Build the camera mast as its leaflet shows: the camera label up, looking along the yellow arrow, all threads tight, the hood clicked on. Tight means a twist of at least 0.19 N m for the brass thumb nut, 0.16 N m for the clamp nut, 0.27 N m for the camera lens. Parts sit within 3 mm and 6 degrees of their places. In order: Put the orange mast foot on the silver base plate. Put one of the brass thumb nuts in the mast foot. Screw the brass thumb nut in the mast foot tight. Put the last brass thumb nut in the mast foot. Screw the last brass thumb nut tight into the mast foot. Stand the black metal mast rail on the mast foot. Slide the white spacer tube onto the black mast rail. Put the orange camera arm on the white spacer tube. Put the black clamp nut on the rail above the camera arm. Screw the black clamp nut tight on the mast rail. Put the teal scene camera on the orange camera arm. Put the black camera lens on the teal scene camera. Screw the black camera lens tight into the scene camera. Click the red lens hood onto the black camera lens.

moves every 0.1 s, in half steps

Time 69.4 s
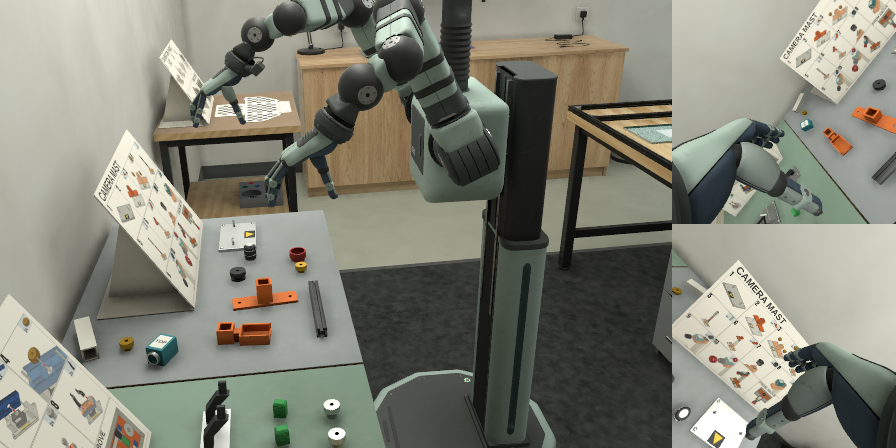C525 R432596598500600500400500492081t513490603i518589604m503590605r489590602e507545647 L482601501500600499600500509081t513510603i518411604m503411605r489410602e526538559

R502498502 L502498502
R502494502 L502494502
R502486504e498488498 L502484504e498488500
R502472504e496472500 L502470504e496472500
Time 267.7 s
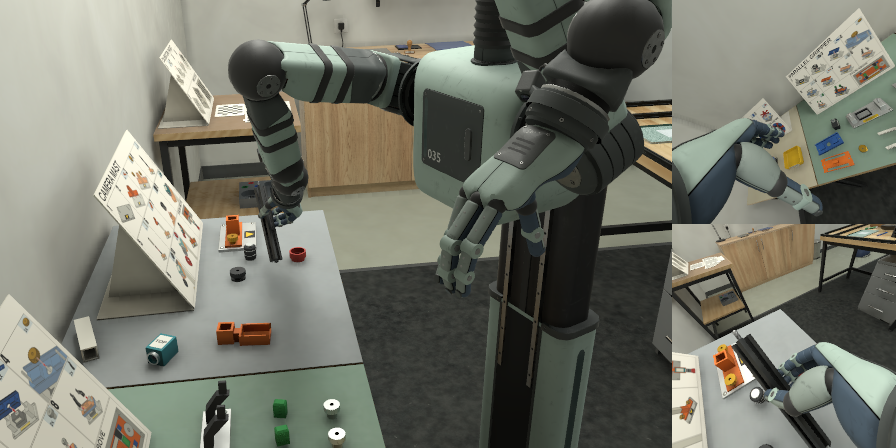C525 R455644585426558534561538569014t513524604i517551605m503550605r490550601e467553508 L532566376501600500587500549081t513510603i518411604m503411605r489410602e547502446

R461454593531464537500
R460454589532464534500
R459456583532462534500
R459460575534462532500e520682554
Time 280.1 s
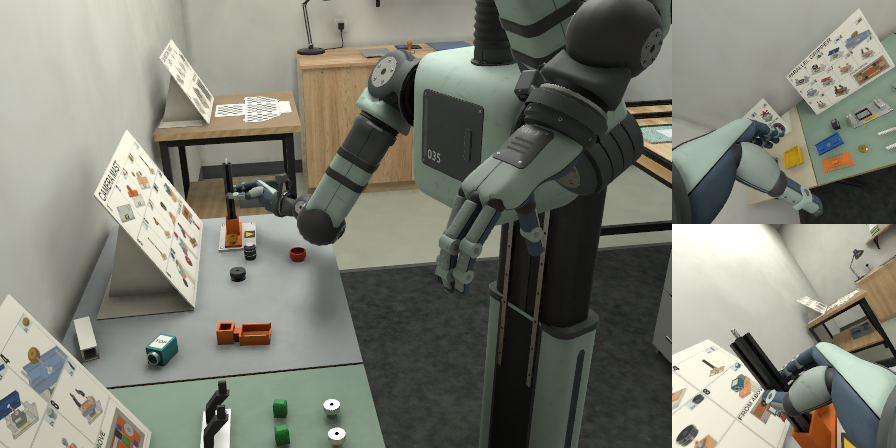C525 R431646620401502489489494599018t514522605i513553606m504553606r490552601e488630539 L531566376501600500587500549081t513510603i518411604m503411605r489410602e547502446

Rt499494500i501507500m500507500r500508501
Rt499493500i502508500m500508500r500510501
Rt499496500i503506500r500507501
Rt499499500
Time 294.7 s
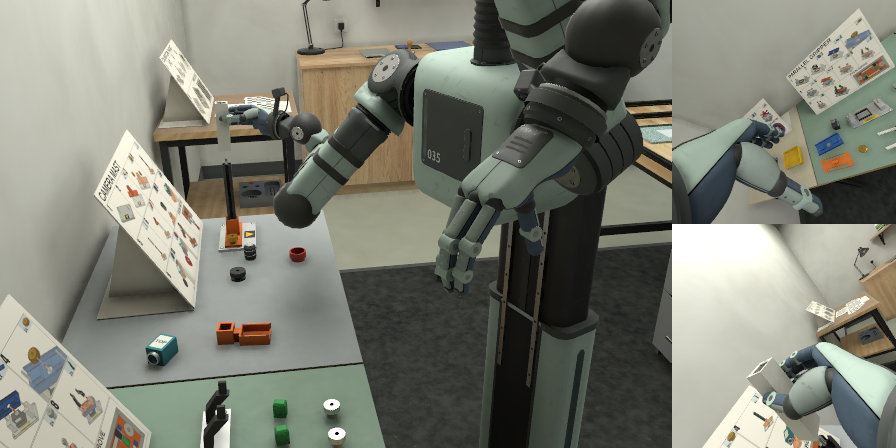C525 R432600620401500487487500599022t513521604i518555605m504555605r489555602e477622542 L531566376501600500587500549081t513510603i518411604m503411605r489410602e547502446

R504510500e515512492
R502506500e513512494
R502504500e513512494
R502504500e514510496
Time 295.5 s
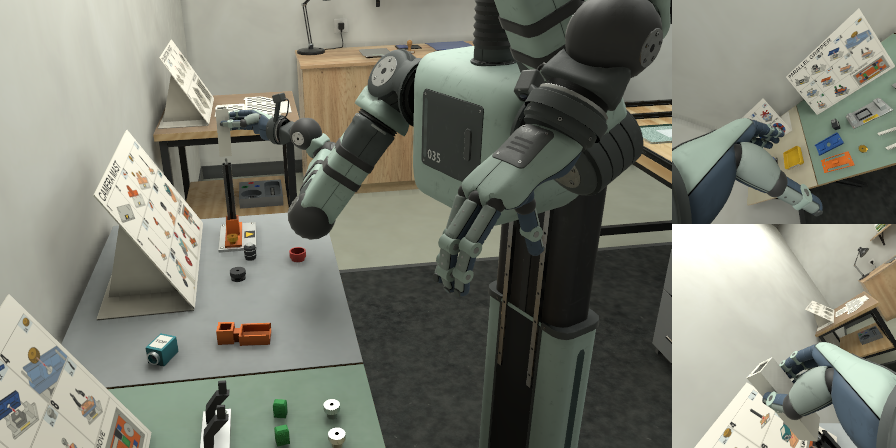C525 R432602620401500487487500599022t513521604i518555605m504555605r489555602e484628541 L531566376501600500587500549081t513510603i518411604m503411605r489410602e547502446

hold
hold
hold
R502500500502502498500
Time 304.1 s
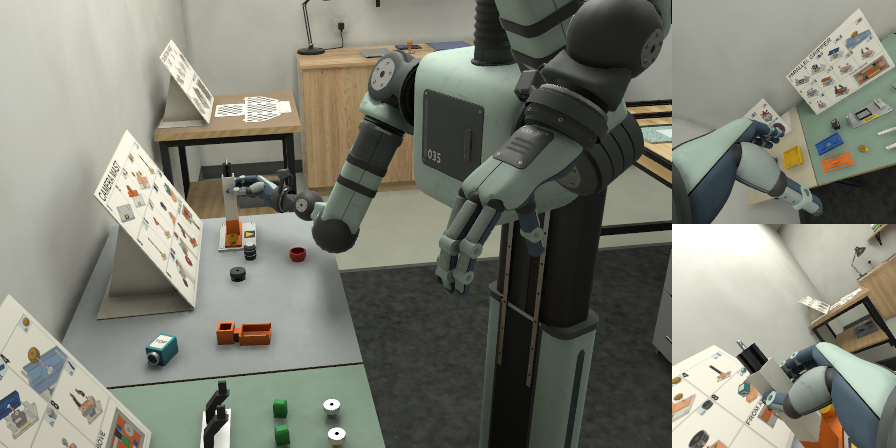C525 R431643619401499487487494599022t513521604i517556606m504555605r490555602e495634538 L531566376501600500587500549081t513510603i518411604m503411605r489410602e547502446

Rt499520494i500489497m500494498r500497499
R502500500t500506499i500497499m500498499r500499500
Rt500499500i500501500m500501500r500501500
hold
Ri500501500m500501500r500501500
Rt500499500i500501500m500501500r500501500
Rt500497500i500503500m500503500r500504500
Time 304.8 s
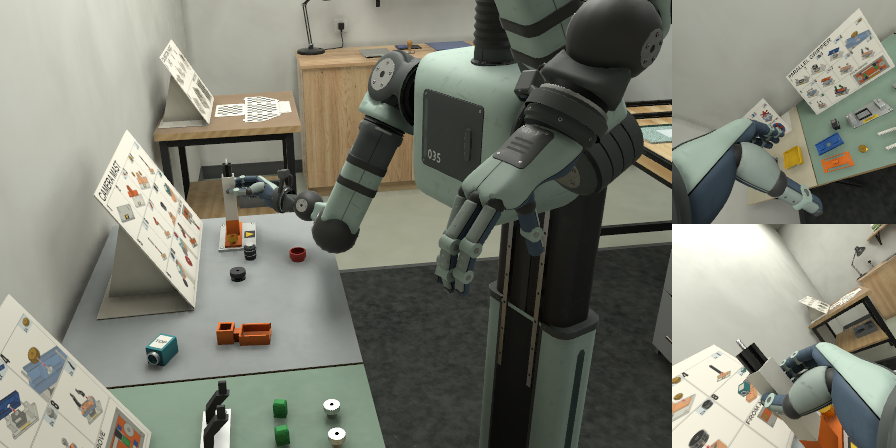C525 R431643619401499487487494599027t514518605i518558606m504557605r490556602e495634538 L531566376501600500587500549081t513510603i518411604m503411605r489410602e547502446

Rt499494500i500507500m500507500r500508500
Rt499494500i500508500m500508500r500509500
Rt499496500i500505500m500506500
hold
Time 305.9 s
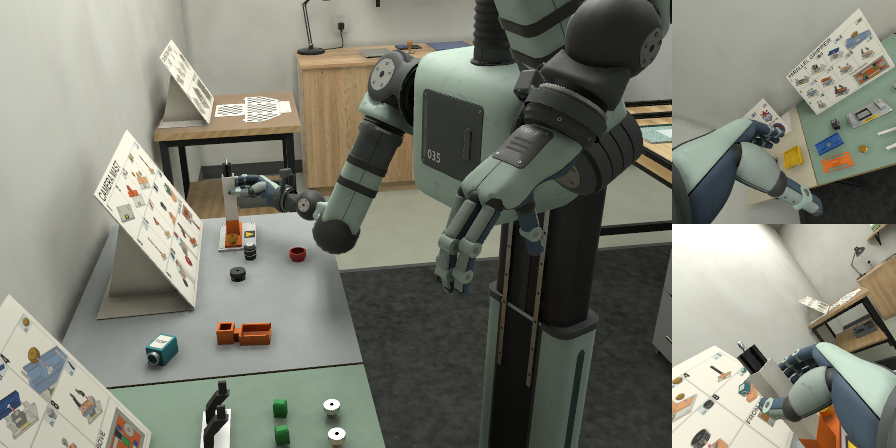C525 R434642618401499487487495599040t513513605i518566606m504566605r490566602e495634537 L531566376501600500587500549081t513510603i518411604m503411605r489410602e547502446

R539484485
R540482483500498500500
R527488489
R510496497500500500500
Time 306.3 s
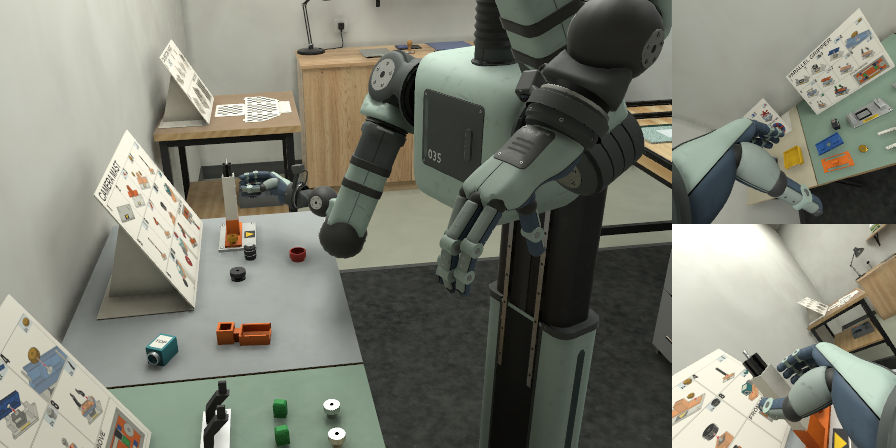C525 R440639615401499487487495599040t513513605i518566606m504566605r490566602e498634534 L532566376501600500587500549081t513510603i518411604m503411605r489410602e547502446

hold
hold
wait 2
Rt500497500i500504500m500501500r500499500
Rt500490501i501511501m500507501r500489497
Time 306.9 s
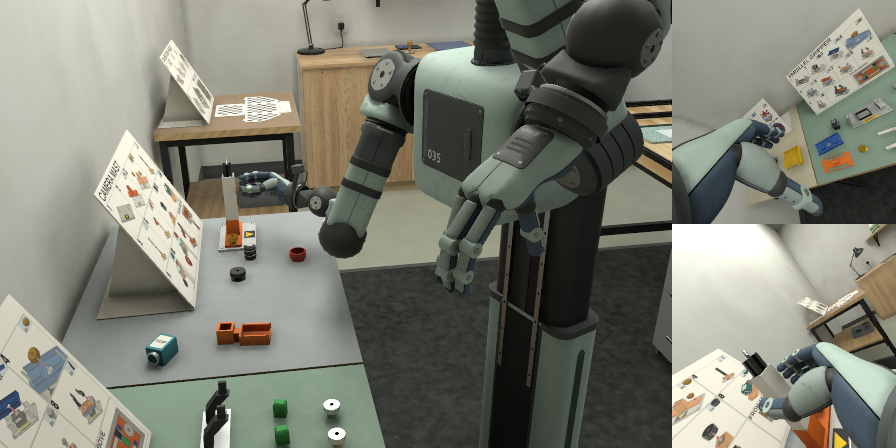C525 R440639615401499487487495599041t513513605i518566606m504566605r490566602e498634534 L531566376501600500587500549081t513510603i518411604m503411605r489410602e547502446

Rt500482500i501516500m501516501r501472481
Rt500480498i502519498m502521500r502469464
Rt500485498i502514498m502517499r502479461
Ri501508498m501510499r501493471
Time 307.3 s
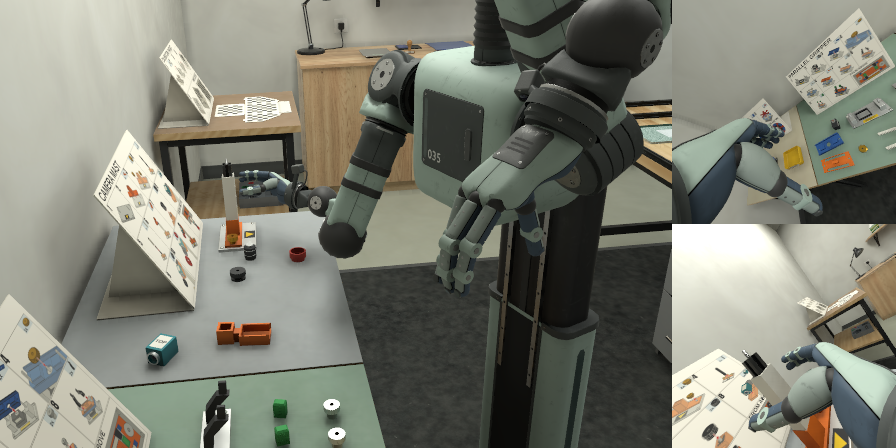C525 R440639616401499487487495599080t513493604i520586605m505586606r491534570e498634534 L531566376501600500587500549081t513510603i518411604m503411605r489410602e547502446

Rr500499489
Rr500500495
Rr500501498
hold
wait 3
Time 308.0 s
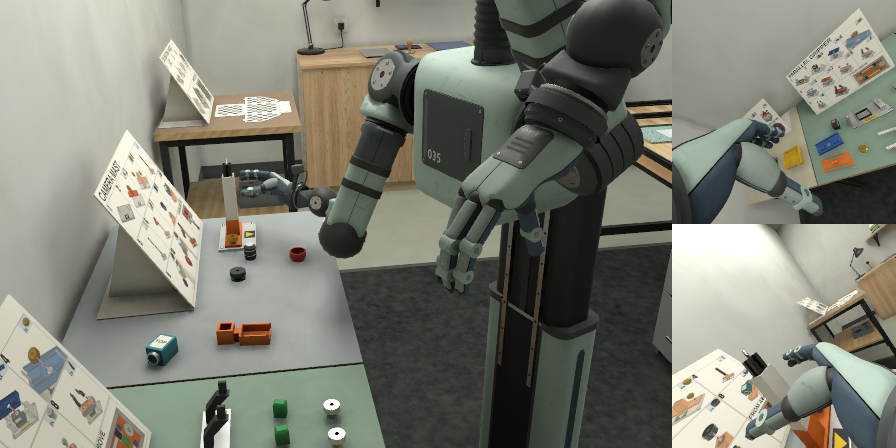C525 R440639616401499487487495599081t513490603i520589604m505589606r492534556e498634534 L531566376501600500587500549081t513510603i518411604m503411605r489410602e547502446

Re486494504
Re474488505
R502496502t500501500i500495501m500499499e468486506
R500472502498502500500t500504501i500491501m500495499e460478501
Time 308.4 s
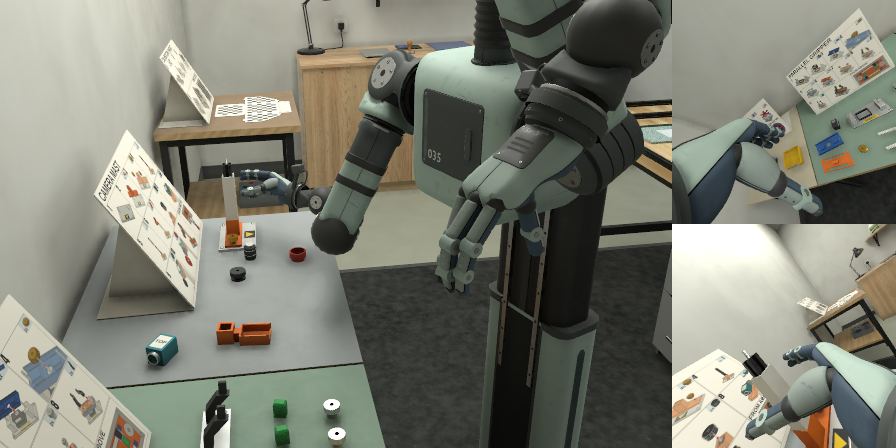C525 R440639616401499487487495599081t513490603i520588604m505589605r492534556e493632535 L531566376501600500587500549081t513510603i518411604m503411605r489410602e547502446

R496440500494504501500t500508501i500488501m500492500e456472487
R486410502484514504500t500510501i500489500m500490500
R476392503477524507500t500511500i500489500m500489500
R472398505471534509500t500511500i500493500m500489500
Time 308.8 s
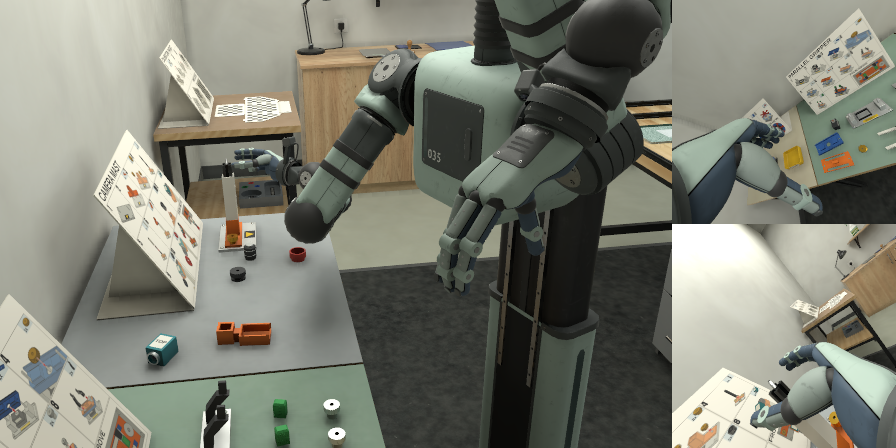C525 R436621616400496498497506600064t513500605i520574605m505579605r492534556e480622528 L531566376501600500587500549081t513510603i518411604m503411605r489410602e547502446

R471412507467538510500t500511500i500494500m500489500
R468426502465538510500t500506500i500495500m500495500
R471436493465538508500t500505500m500495500
R474444483464540506500t500504500m500498500r500500499
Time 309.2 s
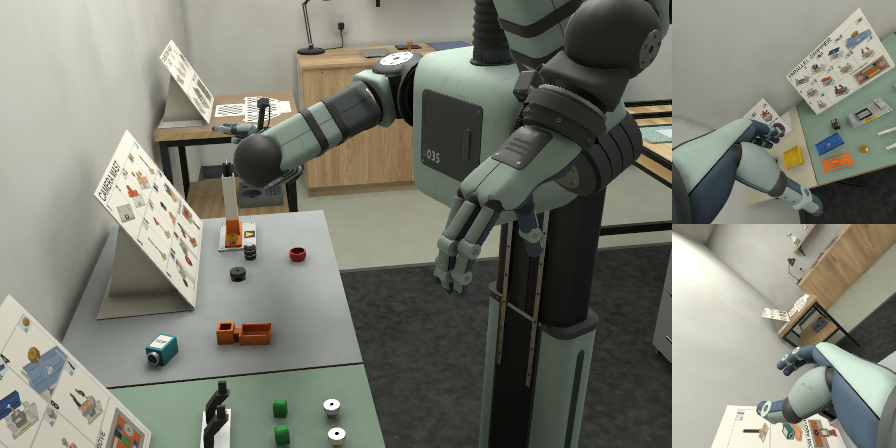C525 R429605617404492527524531592046t513509604i520567605m505569605r492534556e464584514 L531566376501600500587499549081t513510603i518411604m503411605r489410602e547502446

R475450463460542503500t501513499i500494500m500494499r500500498
R477456440456544499500t500501500i501500500m500499500r500499500
R481464422455544495500t500509499i500496500m500495500r500500499
R483470407455544491500t499495500i500503500m500501501r500500501
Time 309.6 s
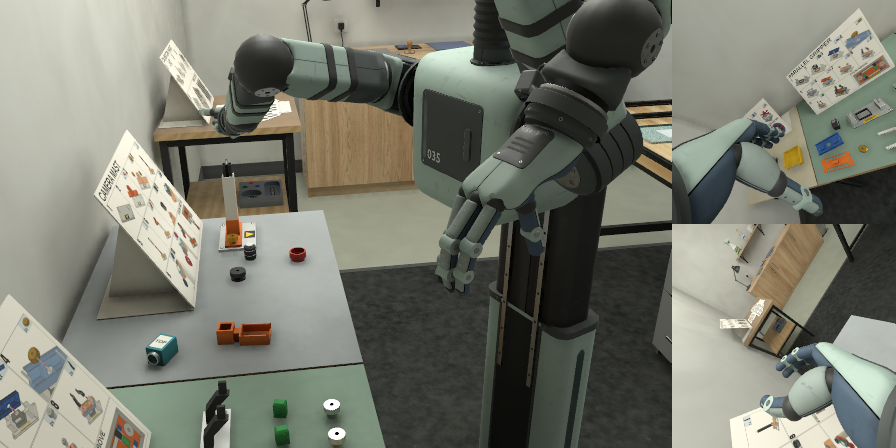C525 R425596606418505557550557566037t513516604i520565605m505566605r492534555e473545505 L531566376501600500587500549081t513510603i518411604m503411605r489410602e547502446

R488476395452544488500
R491482388454544487500
R494490382454542487500
R496496380454542485500
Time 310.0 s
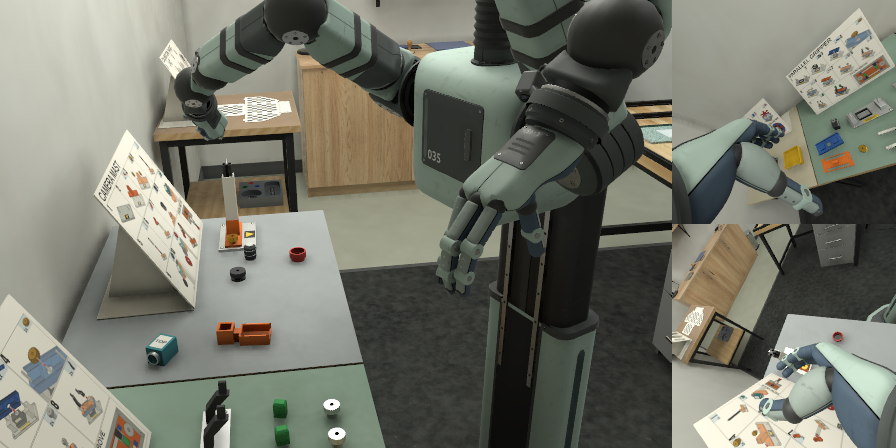C525 R424593582441535573570567525041t512513604i520566605m505566605r492534556e484528504 L531566376501600500587500549081t513510603i518411604m503411605r489410602e547502446

R500506383454544487500
R503516387454544489500
R505528393453544491500
R510538396453546495500
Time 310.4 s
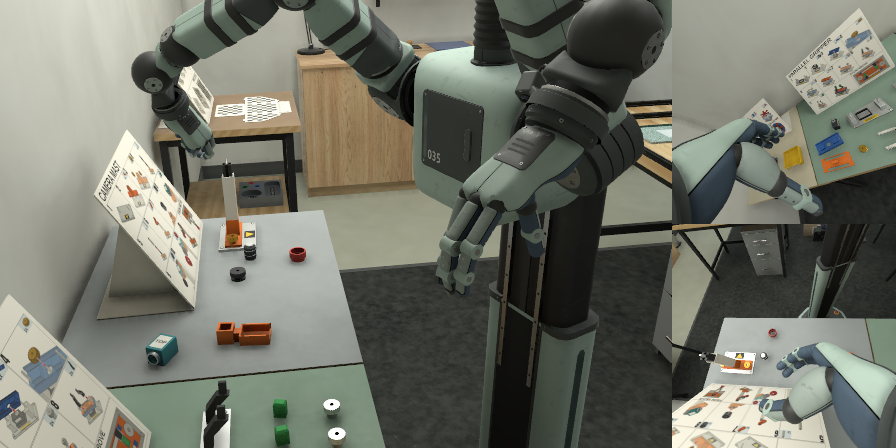C525 R425597557468564570577561479042t512512604i520567605m505566605r492534556e482518518 L531566376501600500587500549081t513510603i518411604m503411605r489410602e547502446

R515550404455546497500
R518562411456548499500
R520574417456550501500
R523584425456550503500
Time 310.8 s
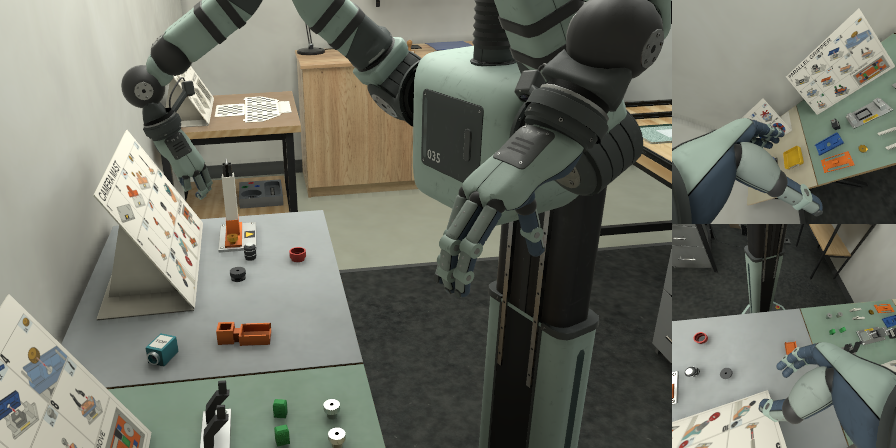C525 R429610536490585552562546437042t512512604i520567605m505566605r492534556e475517537 L531566376501600500587500549081t513510603i518411604m503411605r489410602e547502446

R528596432458550505500
R531600438459550507500
R531604440461550507500e458558571
R531608442462548506500
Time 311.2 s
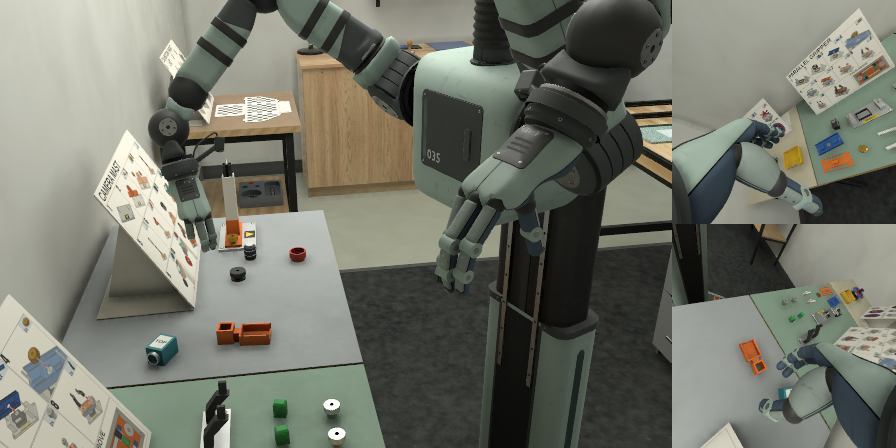C525 R436632521500597525533524409042t512512604i520567605m505566605r492534556e466526553 L531566376501600500587500549081t513510603i518411604m503411605r489410602e547502446

R530612448464546506500
R529608454468542506500
R520590467478530503500
R512568482486518502500
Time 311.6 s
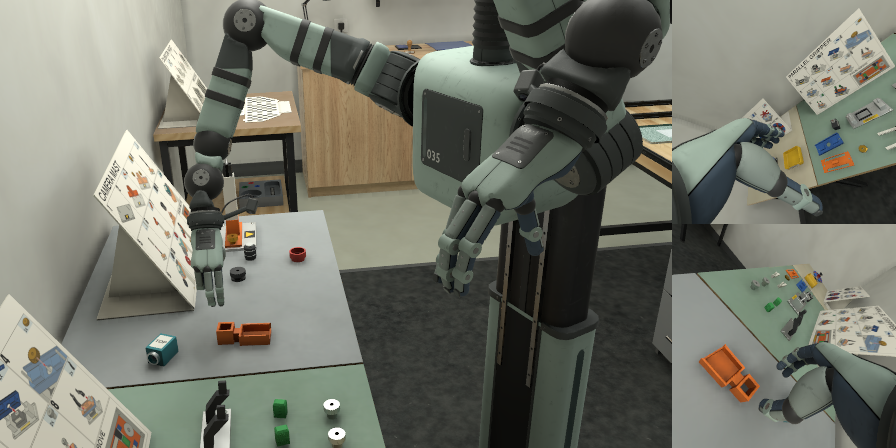C525 R441653510500600503506503400042t512512604i520567605m505566605r492534556e458543560 L531566376501600500587500549081t513510603i518411604m503411605r489410602e547502446

R509544495
R506526499
R504516502
R502510502
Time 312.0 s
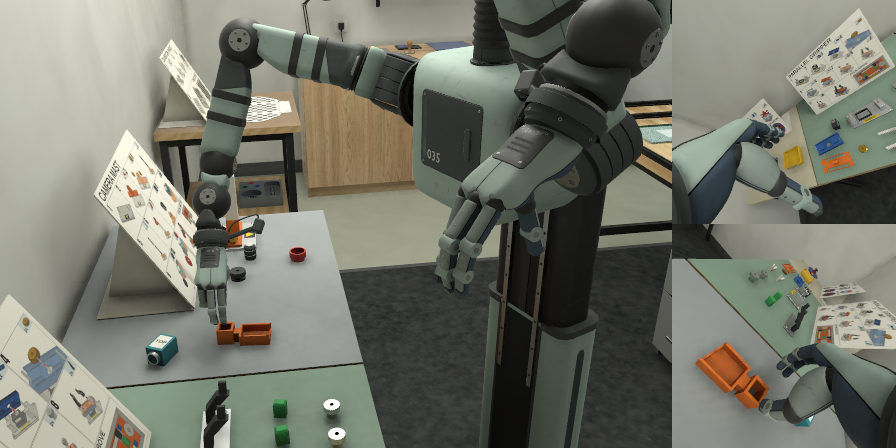C525 R442660509500600500502500400042t512512604i520567605m505566605r492534556e456550560 L531566376501600500587500549081t513510603i518411604m503411605r489410602e547502446

R502506502
R502504500
R502504500
hold
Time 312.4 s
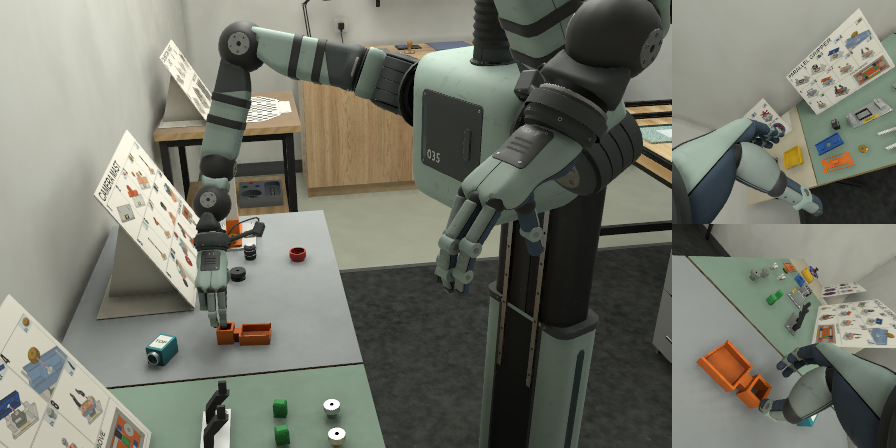C525 R441662509500600500502500400042t512512604i520567605m505566605r492534556e456551559 L531566376501600500587500549081t513510603i518411604m503411605r489410602e547502446

R502500502
R502500502
hold
R502500500
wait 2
R502500502
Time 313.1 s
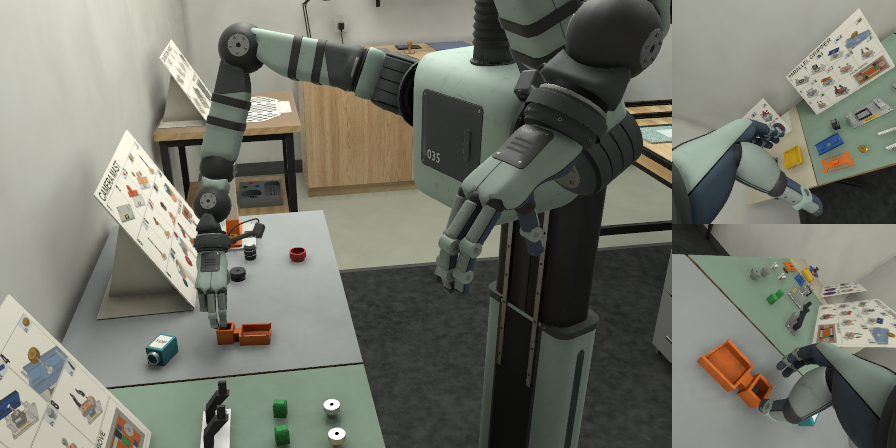C525 R441662509500600500502500400042t512512604i520567605m505566605r492534556e455551559 L531566376501600500587500549081t513510603i518411604m503411605r489410602e547502446

R504508504498500500500
R507518505
R505526505498500500500
R502532504
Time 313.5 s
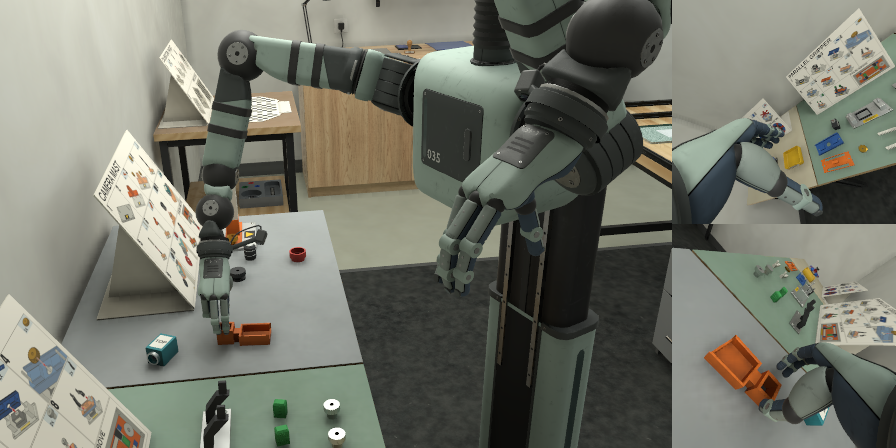C525 R442667510500600499502499400042t512512604i520567605m505566605r492534556e455555559 L531566376501600500587500549081t513510603i518411604m503411605r489410602e547502446

R502528502
R502520500
hold
R502502500
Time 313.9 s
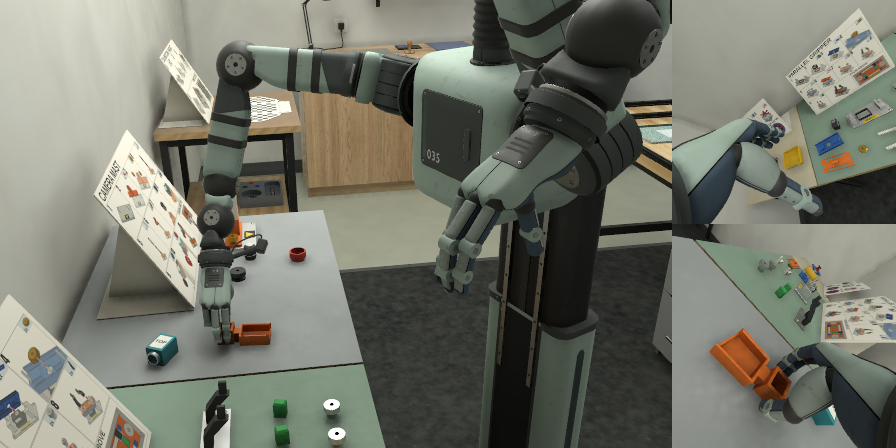C525 R442671510500600499502499400042t512512604i520567605m505566605r492534556e454559558 L531566376501600500587500549081t513510603i518411604m503411605r489410602e547502446

hold
hold
R502498500
hold
hold
R502498500
hold
R500498500
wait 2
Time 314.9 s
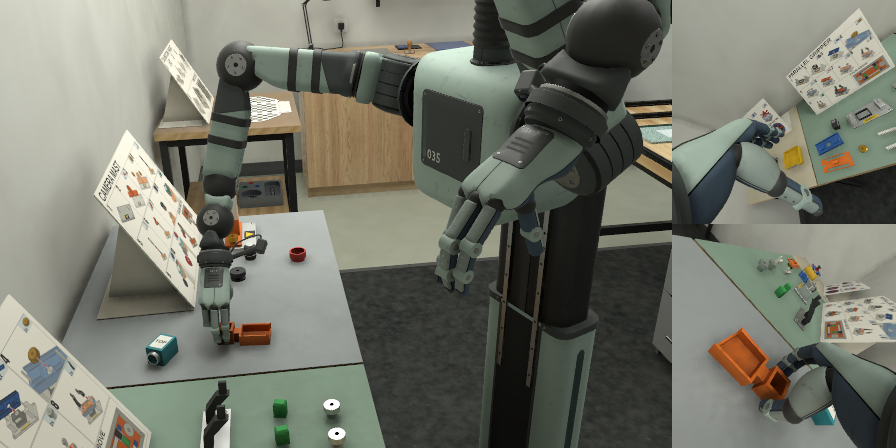C525 R442671510500600499502499400042t512512604i520567605m505566605r492534556e454559558 L531566376501600500587500549081t513510603i518411604m503411605r489410602e547502446

Rt500504500i500497500m500496500
Rt500506500i500495500m500495500
Rm500495500
Rt500504500i500495500m500495500
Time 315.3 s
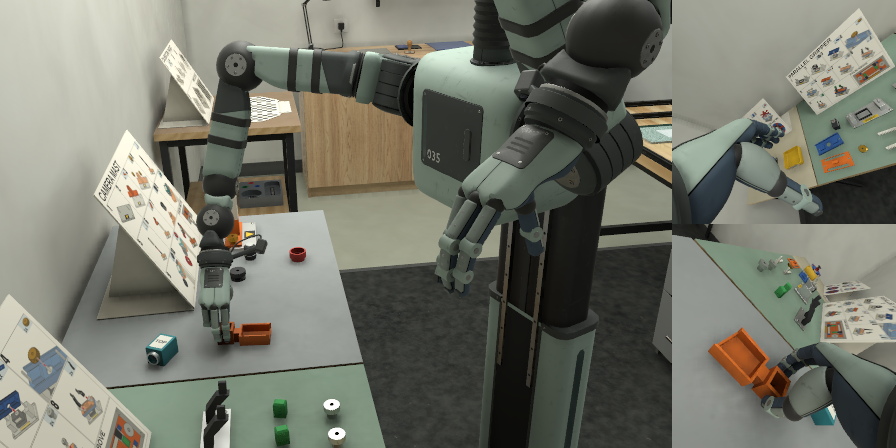C525 R442671510500600499502499400032t512517604i520562605m505561605r492534556e454559558 L531566376501600500587500549081t513510603i518411604m503411605r489410602e547502446

Rt500503500i500495500m500495500
Rt500503500i500495500m500495500
Rt500501500i500495500m500497500
Rt501500500i500499500m500499499
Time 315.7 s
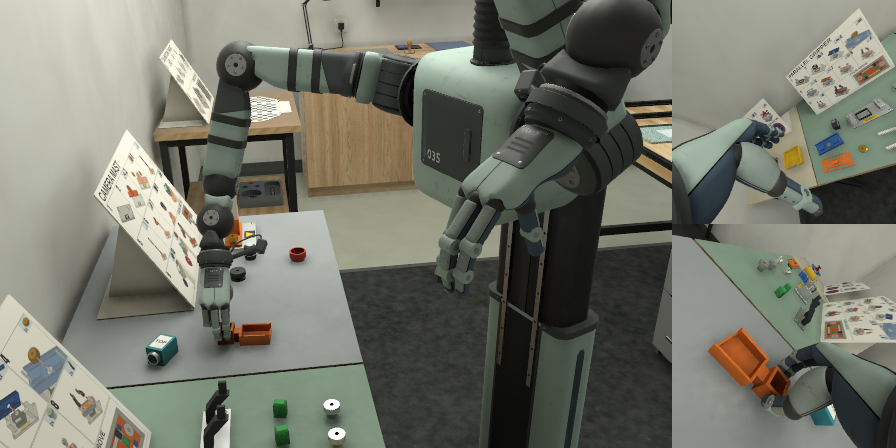C525 R442671510500600499502499400028t512518604i520558605m505558606r492534556e454559558 L531566376501600500587500549081t513510603i518411604m503411605r489410602e547502446

Rt501514497i499494498m500493497r500500499
Rt503529490i498488496m499486494r500500497
Rt504538483i498482494m499482492
hold
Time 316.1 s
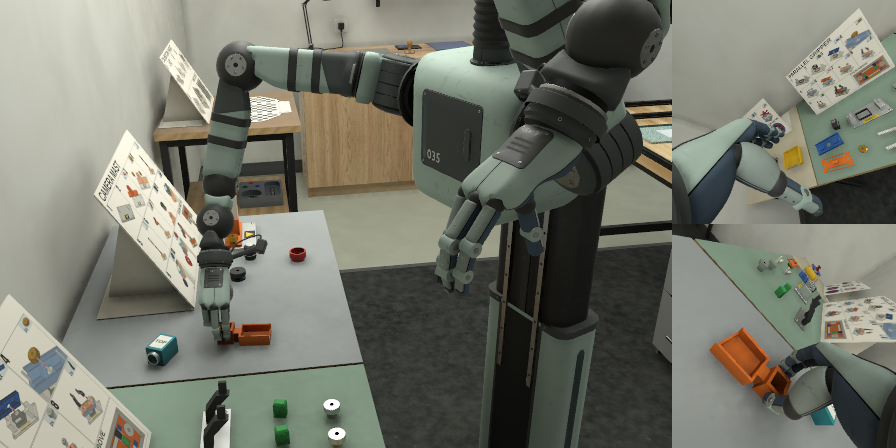C525 R442671510500600499502499400024t513521604i520557605m505557605r492534553e454559558 L531566376501600500587500549081t513510603i518411604m503411605r489410602e547502446

Ri498481494m500481492r500500498
Rr500500498
Ri497481493r500500498
hold
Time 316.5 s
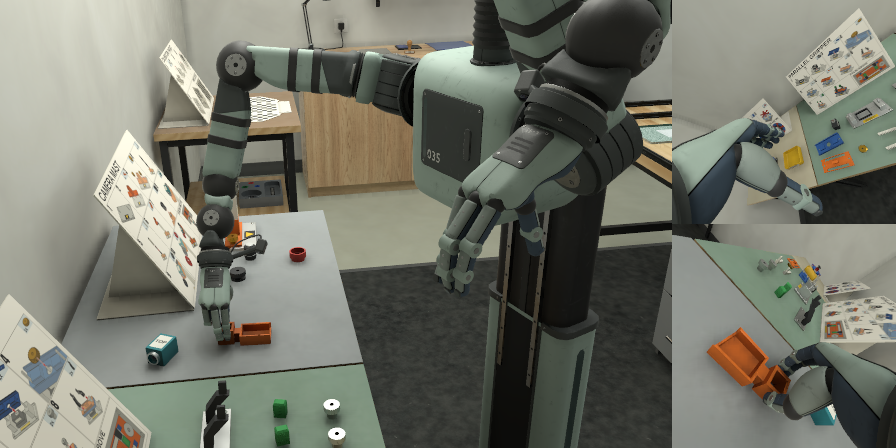C525 R442671510500600499502499400024t512521604i520557605m507557605r492534551e454559558 L531566376501600500587500549081t513510603i518411604m503411605r489410602e547502446

Rm497480491r500500498
R502482502
R503454508
R503428524r500501498
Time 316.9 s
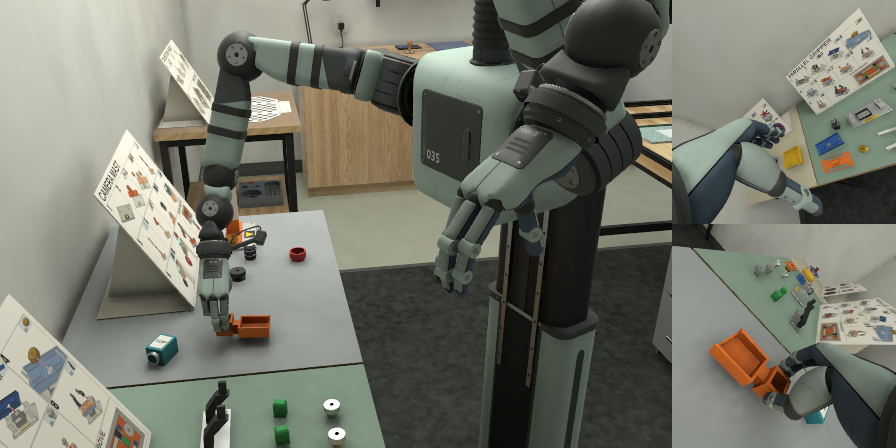C525 R442664511500600499502499400024t512521604i519557605m506557605r492534549e455555560 L531566376501600500587499549081t513510603i518411604m503411605r489410602e547502446

R501410546504498500500
R502408566506498499500e539418554
R502416582506498497500
R501428593504498498500i499481493m499481491r500501499
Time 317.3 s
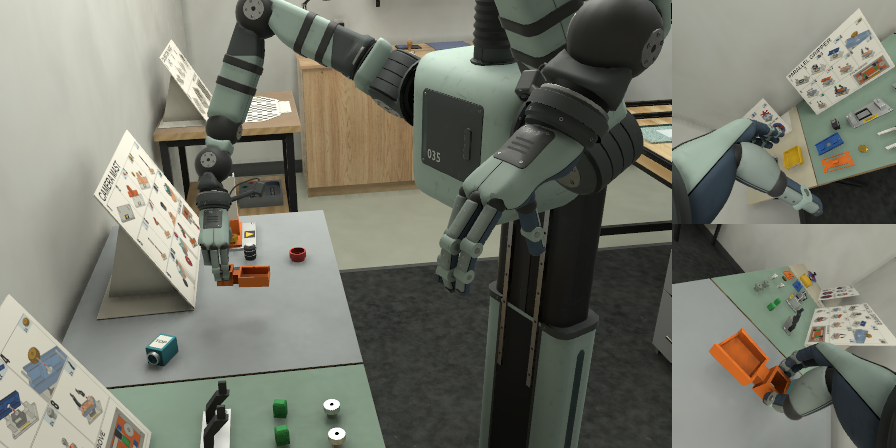C525 R442646526501600502503502400024t512521604i519557605m505557605r492535548e463538571 L532566376501600500587500549081t513510603i518411604m503411605r489410602e547502446

R500436599504494498500
R500440603502490498500
R500442605498484498500
R502442604492478499500
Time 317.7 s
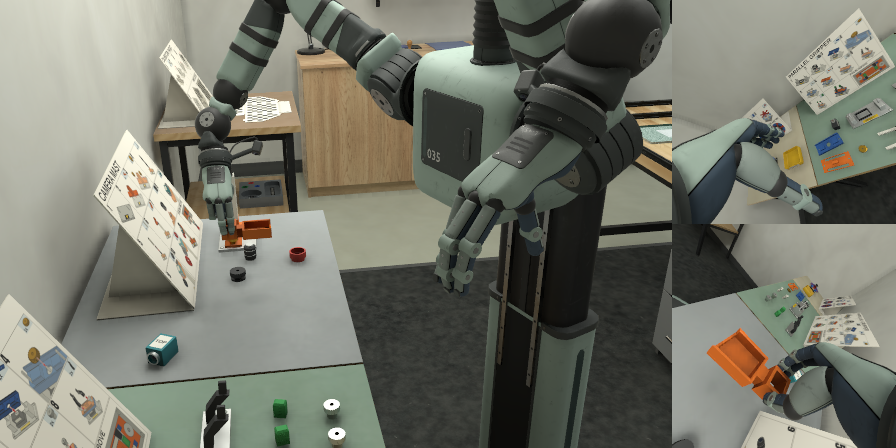C525 R441633548501600501512501401024t512521604i521557605m506557605r492536547e473528582 L531566376501600500587500549081t513510603i518411604m503411605r489410602e547502446

R504442606488470497500
R505442608484464498500
R503444608480460498500
R501444609480460498500
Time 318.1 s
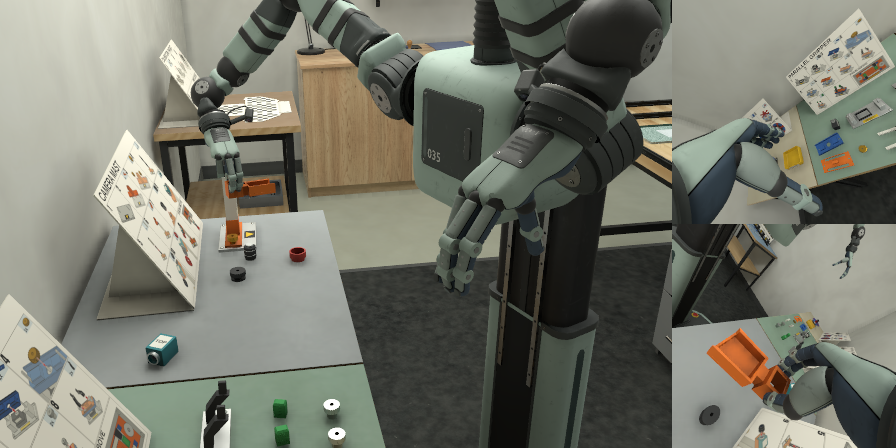C525 R442620571504599487538487409024t512521604i521557605m506557605r492536547e480529591 L531566376501600500587500549081t513510603i518411604m503411605r489410602e547502446

R501446609482466500500
R498450599488476499500
R492458586494490501500
R491464576e511526523
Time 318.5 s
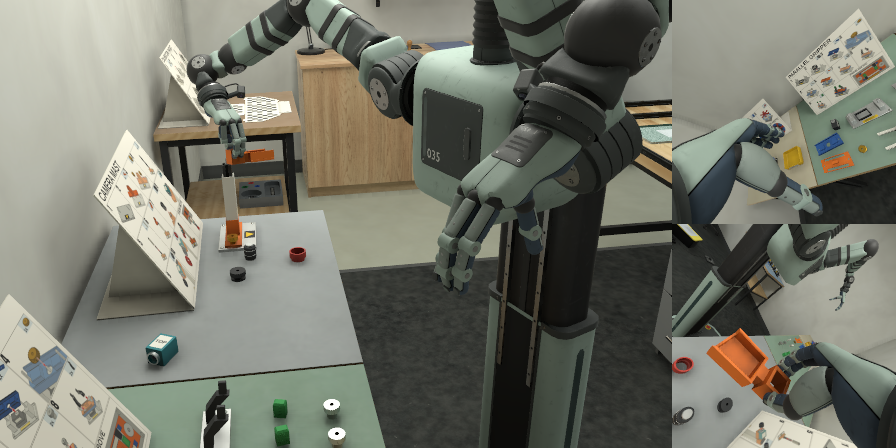C525 R440611592506598480550480416024t512521604i521557605m506557605r492536547e484537602 L531566376501600500587500549081t513510603i518411604m503411605r489410602e547502446

R488466568504508500500e505504505
R483468562510520501500e499492494
R481470559514526502500e497494494
R479478563518532502500
